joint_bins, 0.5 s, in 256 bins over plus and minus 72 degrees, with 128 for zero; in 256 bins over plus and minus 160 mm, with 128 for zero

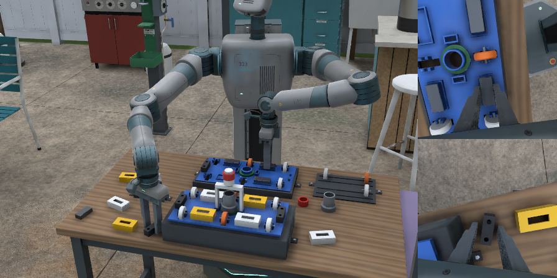R joints 81 27 -82 45 -99 87 -130, 798 -333 20, 0 0 -100, -54 -84 0, 40. L joints 96 21 -106 131 85 -76 9, 407 46 51, -1 0 -100, -98 18 1, 25. Torso joints 650. Base. Camera 2129 25 994, -89 -11 -44, -10 99 -4

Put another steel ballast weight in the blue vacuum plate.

128 128 128 128 128 128 128 1 128 128 128 128 128 128 128 80 128 128 128 128
